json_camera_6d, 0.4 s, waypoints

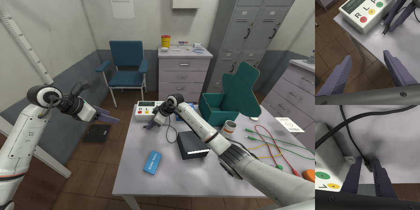R -47 122 684, -49 55 68, -32 61 -72, 25. L -221 59 551, 38 32 87, 77 41 -49, 70. Base. Camera 553, 0 -76 -65
{"right": {"position": [-0.047, 0.122, 0.684], "rotation": [0.812, 0.571, 0.121, -0.322, 0.612, -0.722], "gripper": 0.025}, "left": {"position": [-0.221, 0.059, 0.551], "rotation": [0.517, -0.851, 0.091, 0.769, 0.415, -0.487], "gripper": 0.070}, "base": [0.000, 0.000, 0.000]}

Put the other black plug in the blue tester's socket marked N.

{"right": {"position": [-0.054, 0.126, 0.680], "rotation": [0.812, 0.571, 0.121, -0.322, 0.611, -0.723], "gripper": 0.025}, "left": {"position": [-0.221, 0.059, 0.551], "rotation": [0.517, -0.851, 0.091, 0.769, 0.415, -0.487], "gripper": 0.070}, "base": [-0.001, 0.000, 0.000]}
